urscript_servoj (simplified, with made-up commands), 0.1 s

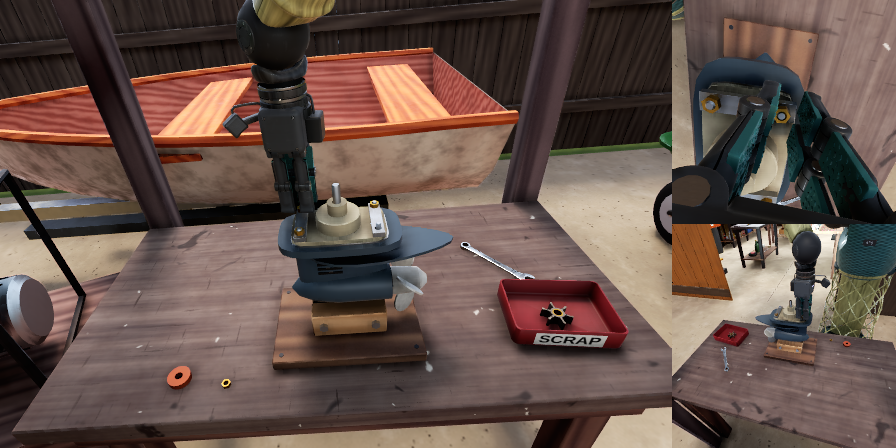R joints 127 27 34 108 -63 -50 -41, 716 -154 264, 1 0 -100, 100 8 1, 19. Torso joints 704. Base. Camera 236 -330 553, 80 20 -56, 20 -98 -7
servoj([2.2178, 0.4718, 0.6003, 1.8825, -1.0921, -0.8681, -0.7070])
rq_move(213)
set_torso([0.704])
set_base([0.000, 0.000, 0.0000])

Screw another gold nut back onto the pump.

servoj([2.1781, 0.5151, 0.6633, 1.8803, -1.1547, -0.9267, -1.1434])
set_base([0.000, 0.000, 0.0001])
